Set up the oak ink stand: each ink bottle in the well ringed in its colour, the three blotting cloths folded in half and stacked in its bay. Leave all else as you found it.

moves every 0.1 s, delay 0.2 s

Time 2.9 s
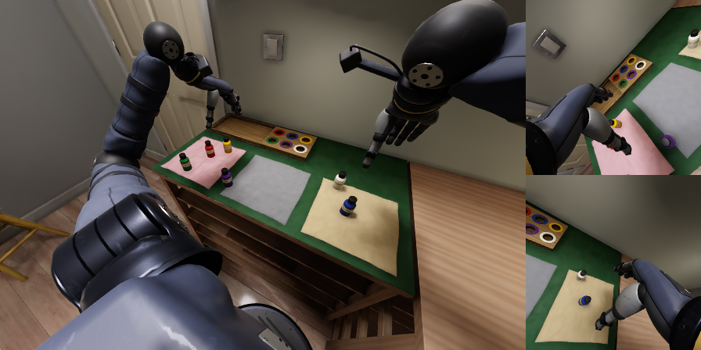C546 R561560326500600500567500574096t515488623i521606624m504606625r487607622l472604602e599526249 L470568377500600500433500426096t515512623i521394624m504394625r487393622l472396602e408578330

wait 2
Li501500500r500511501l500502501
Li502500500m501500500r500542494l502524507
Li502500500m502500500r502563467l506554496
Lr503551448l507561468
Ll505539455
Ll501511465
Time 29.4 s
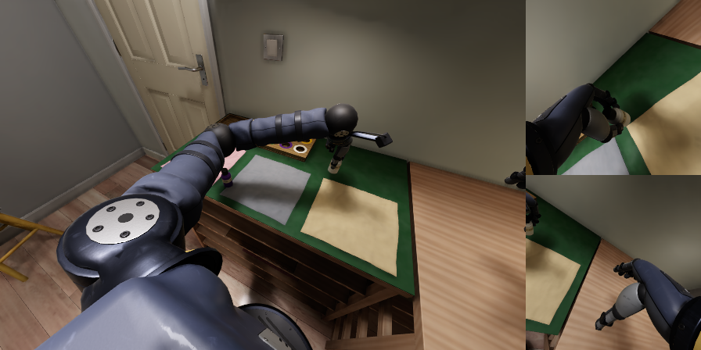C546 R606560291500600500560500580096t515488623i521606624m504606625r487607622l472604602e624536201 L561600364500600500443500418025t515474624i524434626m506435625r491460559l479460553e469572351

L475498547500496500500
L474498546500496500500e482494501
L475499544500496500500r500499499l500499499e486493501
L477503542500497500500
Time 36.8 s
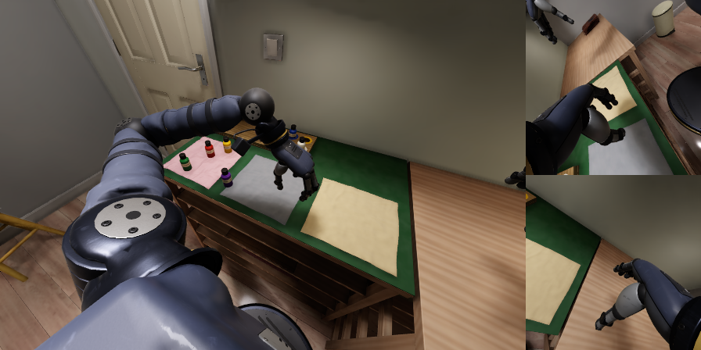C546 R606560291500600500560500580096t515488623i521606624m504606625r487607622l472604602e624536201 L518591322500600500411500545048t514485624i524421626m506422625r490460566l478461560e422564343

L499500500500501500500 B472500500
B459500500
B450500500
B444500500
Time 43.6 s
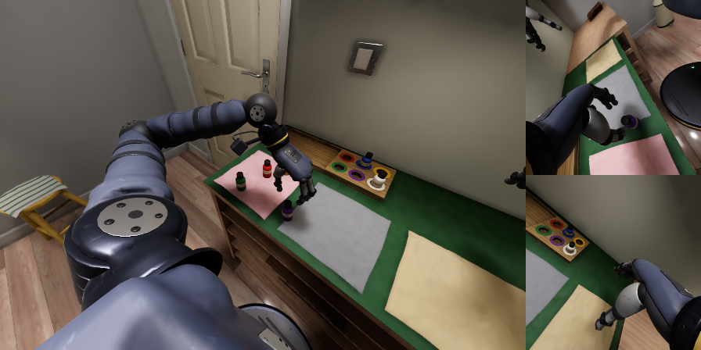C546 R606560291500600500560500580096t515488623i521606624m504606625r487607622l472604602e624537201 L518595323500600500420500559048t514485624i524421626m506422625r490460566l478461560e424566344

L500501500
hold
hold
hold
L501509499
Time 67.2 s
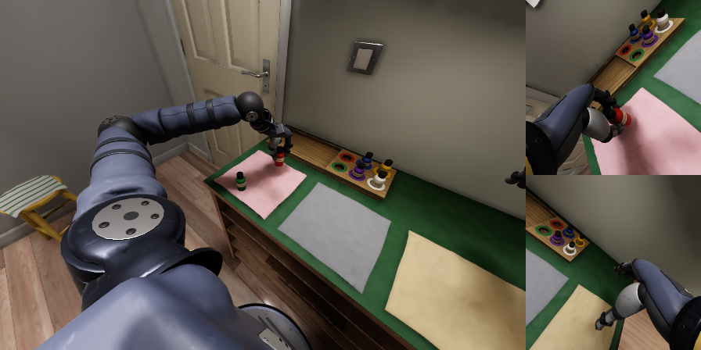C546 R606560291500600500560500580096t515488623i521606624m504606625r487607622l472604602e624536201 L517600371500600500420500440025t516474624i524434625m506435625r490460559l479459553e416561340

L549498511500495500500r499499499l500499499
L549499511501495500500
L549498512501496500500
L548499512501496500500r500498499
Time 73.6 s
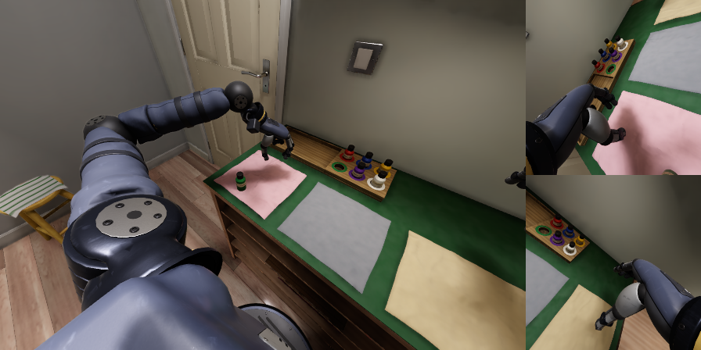C546 R606560291500600500560500580096t515488623i521606624m504606625r487607622l472604602e624536201 L508595362500600500402500482048t515485624i524422625m507421626r490459566l479461560e412559337

L452502485499512500500
L459502487499510500500
L470502490500508500500
L483501495500505500500
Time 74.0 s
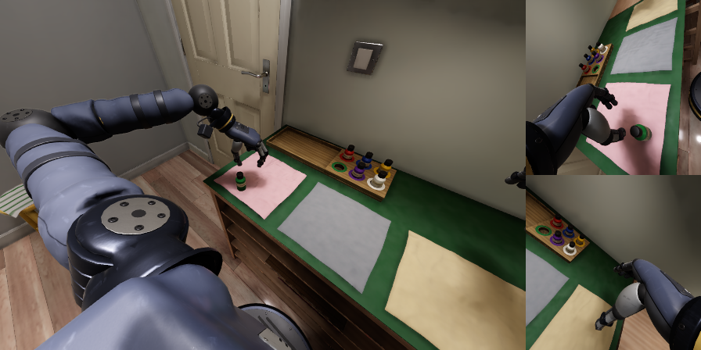C546 R606560291500600500560500580096t515488623i521606624m504606625r487607622l472604602e624536201 L487596355500600500400500500048t515485624i524422625m507421626r490459566l479461560e395548321

L493500498
hold
hold
hold
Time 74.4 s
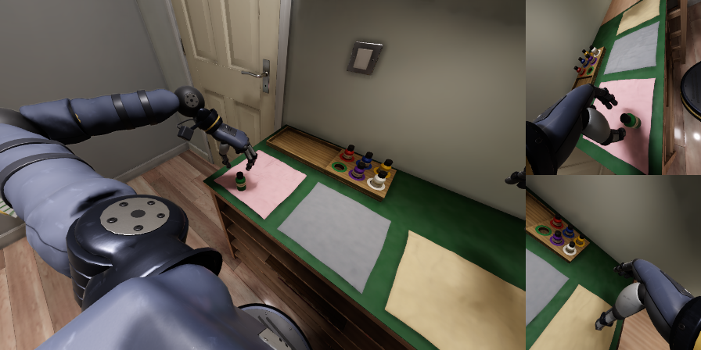C546 R606560291500600500560500580096t515488623i521606624m504606625r487607622l472604602e624536201 L480597353501600500400501506048t515485624i524422625m507421626r490459566l479461560e391544313

hold
L500510498
L501520497
L501526498
L500528499
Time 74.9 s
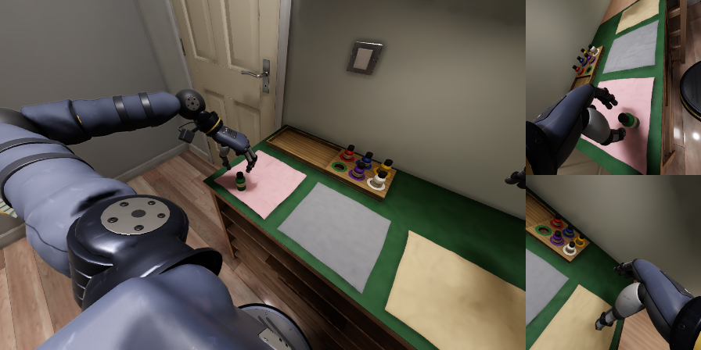C546 R606560291500600500560500580096t515488623i521606624m504606625r487607622l472604602e624536201 L480600353500600500400500506048t515485624i524422625m507421626r490459566l479461560e391544313

L500525500
L500519500
L500511499
hold
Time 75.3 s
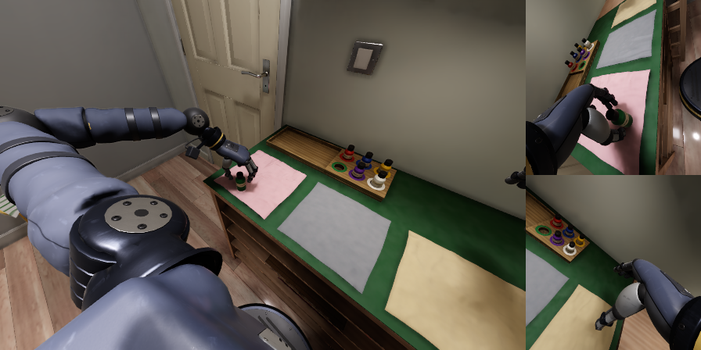C546 R606560291500600500560500580096t515488623i521606624m504606625r487607622l472604602e624536201 L480611352500600500400500506048t515485624i524422625m507421626r490459566l479461560e392544315

hold
hold
Lt500495500i500505500m500506500
hold
Lt500495500i500505500m500506500
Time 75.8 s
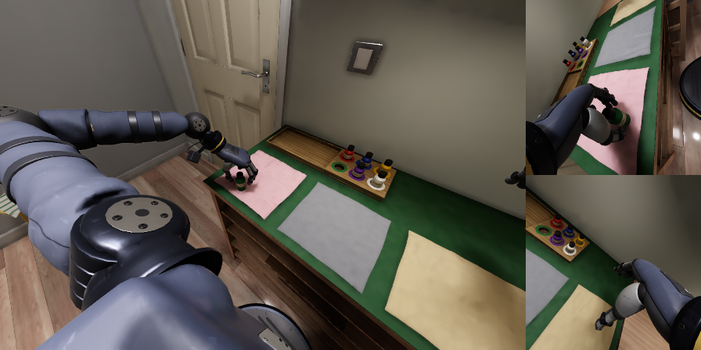C546 R606560291500600500560500580096t515488623i521606624m504606625r487607622l472604602e624536201 L480613352500600500400500506048t515485624i524422625m507422626r490459566l479461560e392544315

Lt500496500i500505500m500506500
Lt499496500i500504500m500506500
Lt499496500i500504500m500506500
Lt500496500i500504500m500506500
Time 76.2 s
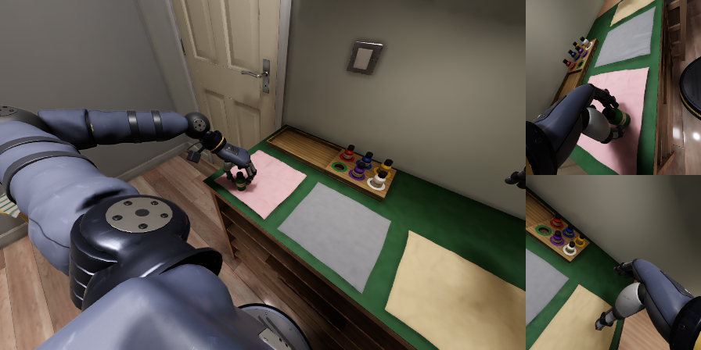C546 R606560291500600500560500580096t515488623i521606624m504606625r487607622l472604602e624536201 L480613352500600500400500506034t516479624i524429625m507430626r490459566l479461560e392544315

Lt500501500i500504500m500501499
Lt500501500i500504500
Lt500498499i500499500m500502499
Lt501486497i499503499m499507498r500500499l500500499
Lt502477495i499507498m499511497r500500497l500500497
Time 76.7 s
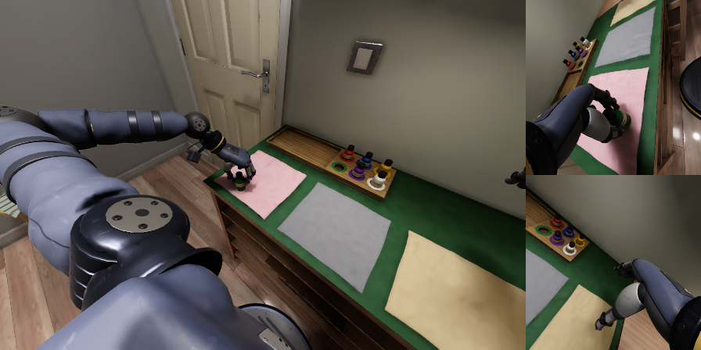C546 R606560291500600500560500580096t515488623i521606624m504606625r487607622l472604602e624536201 L480613352500600500400500506031t515479625i524434625m507433625r490459566l479461560e392544315

L500495500t502478494i499510497m499511496
L501485500m500512495r500500497
L509476502500498500500t501480494r500500497l501499498e500506502
L521471505500495501500r500500497l501499498
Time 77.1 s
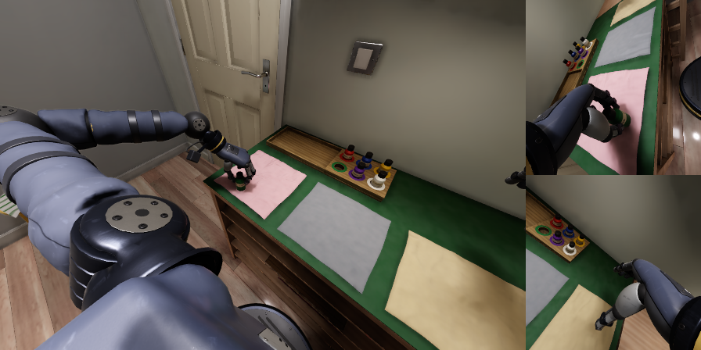C546 R606560291500600500560500580096t515488623i521606624m504606625r487607622l472604602e624536201 L480612352500600500400500506026t516475624i524433625m506433626r490460564l479461557e392544315

L533475508500492501500t501477493i498511497m499513495r500500497l501499498
L542484510500490500500t501474492i498512497m499515495r500500497l500500498
L548492511500489499500t502472491i498513496m499515494l500500498
L549497510500488500500r500499497l500500498
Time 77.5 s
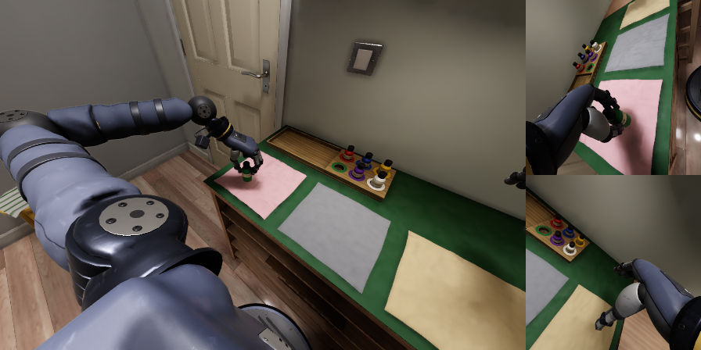C546 R606560291500600500560500580096t515488623i521606624m504606625r487607622l472604602e624537201 L489601354499600500400499499026t516475624i524434625m506434625r490460561l479460555e395548320

L549498510500487500500l500499498
L549498511500487499500
L549499511500488500500r499499499
L549499511501488500500
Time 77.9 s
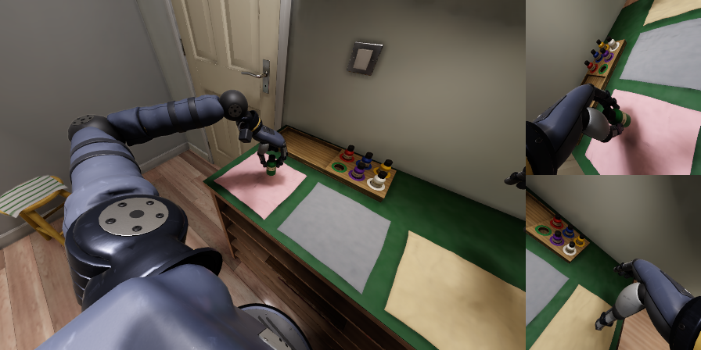C546 R606560291500600500560500580096t515488623i521606624m504606625r487607622l472604602e624537201 L510599359499600500402499481025t515475624i524435625m506434625r490459557l479460552e410559336

L549498510501488500500
L549499510500488500500r500499499l500499499
L549499511500488500500e552505515
L549499511501488500500
